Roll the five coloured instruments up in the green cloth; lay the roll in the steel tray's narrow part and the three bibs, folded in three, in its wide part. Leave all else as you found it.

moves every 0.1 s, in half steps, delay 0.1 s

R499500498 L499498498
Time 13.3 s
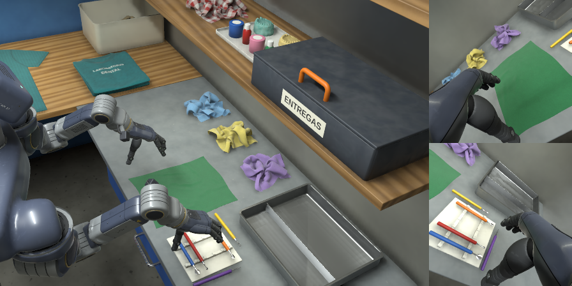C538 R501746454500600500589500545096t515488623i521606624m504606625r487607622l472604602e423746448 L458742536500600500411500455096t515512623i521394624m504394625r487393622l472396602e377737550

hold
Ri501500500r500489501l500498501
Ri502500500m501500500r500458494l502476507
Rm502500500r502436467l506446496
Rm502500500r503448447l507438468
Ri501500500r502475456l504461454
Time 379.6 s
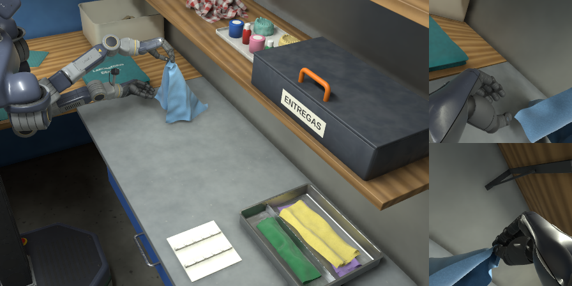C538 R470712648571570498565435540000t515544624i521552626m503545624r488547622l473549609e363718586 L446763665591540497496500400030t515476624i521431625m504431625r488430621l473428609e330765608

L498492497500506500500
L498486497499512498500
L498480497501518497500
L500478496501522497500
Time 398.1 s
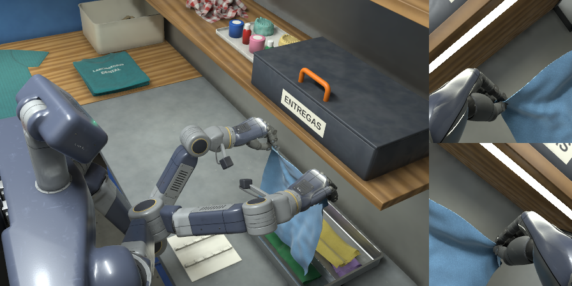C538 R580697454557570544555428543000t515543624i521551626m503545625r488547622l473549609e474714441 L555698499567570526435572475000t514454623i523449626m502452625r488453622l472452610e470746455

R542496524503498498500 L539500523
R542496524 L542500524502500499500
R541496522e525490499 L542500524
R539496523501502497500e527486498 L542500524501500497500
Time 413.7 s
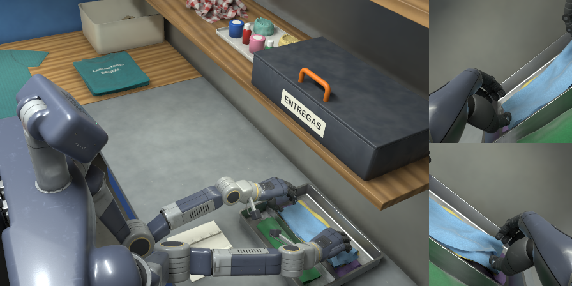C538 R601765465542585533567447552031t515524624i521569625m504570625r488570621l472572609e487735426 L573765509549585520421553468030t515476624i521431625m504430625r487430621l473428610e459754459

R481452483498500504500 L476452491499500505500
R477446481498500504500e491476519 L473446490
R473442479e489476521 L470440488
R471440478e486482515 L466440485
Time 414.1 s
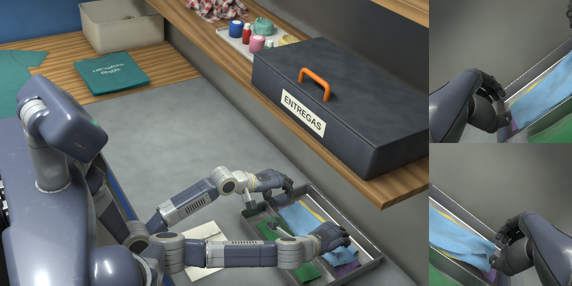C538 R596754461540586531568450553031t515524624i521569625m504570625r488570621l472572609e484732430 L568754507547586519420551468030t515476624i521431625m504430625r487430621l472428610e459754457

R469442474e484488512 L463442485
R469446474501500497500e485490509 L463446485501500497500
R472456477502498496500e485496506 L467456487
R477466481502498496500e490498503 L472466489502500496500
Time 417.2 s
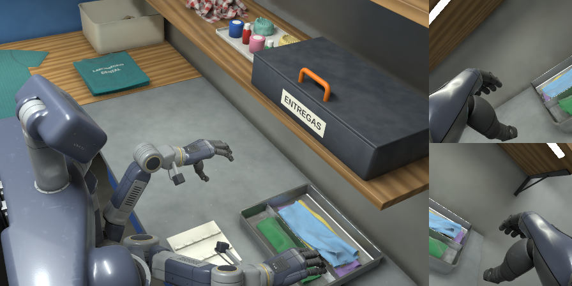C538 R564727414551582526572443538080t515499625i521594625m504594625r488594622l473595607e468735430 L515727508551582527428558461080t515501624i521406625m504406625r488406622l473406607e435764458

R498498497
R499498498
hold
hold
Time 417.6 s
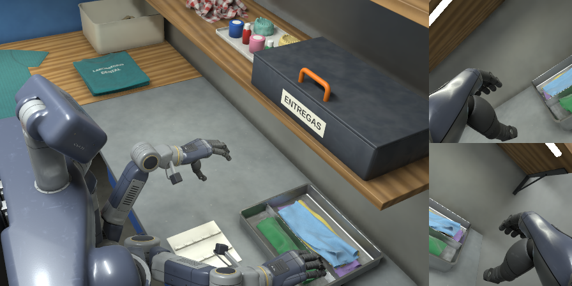C538 R564727413551582526573443538080t515499625i521594625m504594625r488594622l473595607e468735430 L514727508551582527428558461080t515501624i521406625m504406625r488406622l473406607e435764458

hold
R499500498
hold
hold
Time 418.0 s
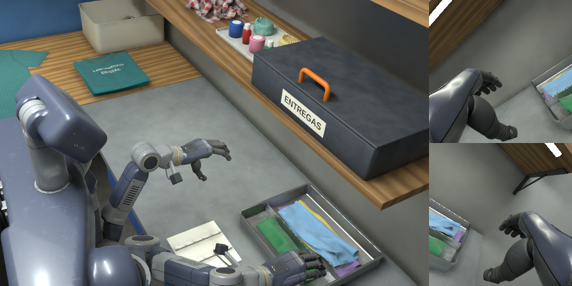C538 R564727413551582526573443538080t515499625i521594625m504594625r488594622l473595607e469735430 L514727508551582527428558461080t515501624i521406625m504406625r488406622l473406607e435764458

R499500498
hold
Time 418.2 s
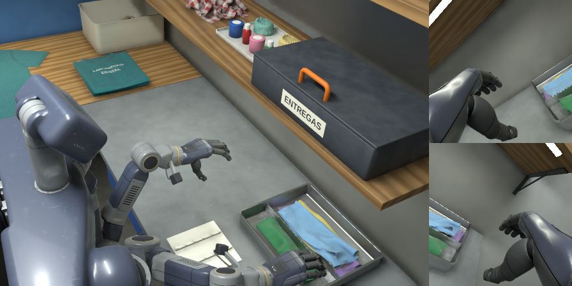C538 R564727413551582526573443538080t515499625i521594625m504594625r488594622l473595607e469735430 L514727508551582527428558461080t515501624i521406625m504406625r488406622l473406607e435764458

hold
hold
hold
hold
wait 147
done
